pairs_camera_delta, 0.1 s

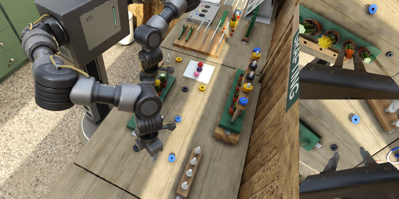R -4 194 787, 0 62 78, 56 65 -52, 64. L 4 -36 964, 0 63 78, -19 76 -62, 27. Camera 847, 0 -63 -78

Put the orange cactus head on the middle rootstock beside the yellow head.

R: position x=+0 y=+0 z=+0 | L: position x=+0 y=+0 z=+0 grip=+12
